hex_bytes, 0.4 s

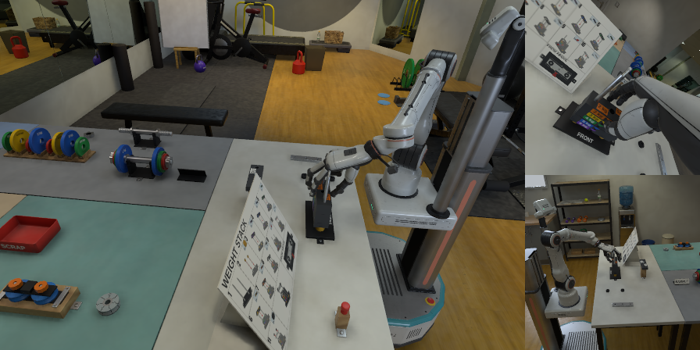R 256 672 902, -15 98 9, -98 -16 12, 57, tips 22 55 176, 43 129 180, 9 136 178, -14 53 83, -30 54 77. Base. Camera 807, 1 56 83, 100 -3 0

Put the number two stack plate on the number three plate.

8097F981980E8027FC88D8327FF8027D38567F07F88008017F17FF7F5800800800800800800
